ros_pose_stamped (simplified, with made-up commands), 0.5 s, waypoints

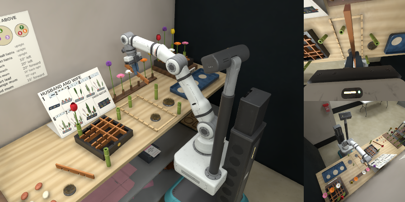R 607 31 254, -27 0 -96, -2 -100 0, 7. Base. Camera -425 988 1034, 56 -59 -58, -74 -67 -2
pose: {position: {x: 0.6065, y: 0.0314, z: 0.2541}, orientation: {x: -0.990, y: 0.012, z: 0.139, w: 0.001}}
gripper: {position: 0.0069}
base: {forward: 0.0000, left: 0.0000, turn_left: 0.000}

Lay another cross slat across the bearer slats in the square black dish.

pose: {position: {x: 0.5726, y: 0.1439, z: 0.2757}, orientation: {x: -0.913, y: -0.383, z: 0.129, w: -0.058}}
gripper: {position: 0.0000}
base: {forward: 0.0001, left: 0.0000, turn_left: 0.000}
